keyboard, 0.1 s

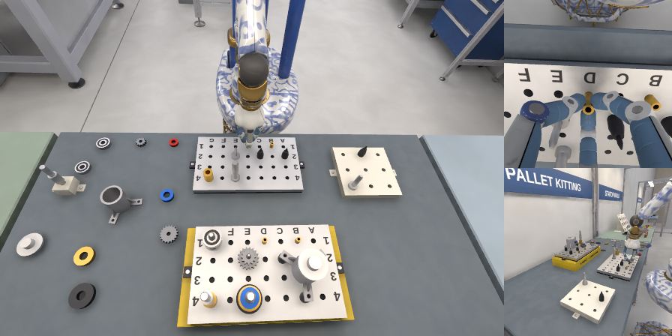R 18 611 486, -2 100 -5, 90 -1 -43, 6, tips 0 -11 146, 10 6 146, -9 5 146. Base. Camera 1525, 4 85 53, 100 -5 0

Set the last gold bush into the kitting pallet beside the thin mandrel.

> f3 s1 x6
